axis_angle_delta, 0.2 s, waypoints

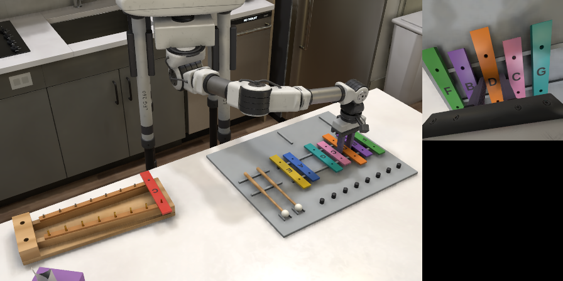R 471 521 27, 2 -1 -100, 39 -92 1, 29. Base. Camera 1746 -129 1041, -80 11 -59, 14 99 0

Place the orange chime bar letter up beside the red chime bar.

position: 0.0 0.1 1.5; rotation: 0.91 0.42 -0.02 0.1; gripper: 1.9
base: 0.0 0.0 0.0
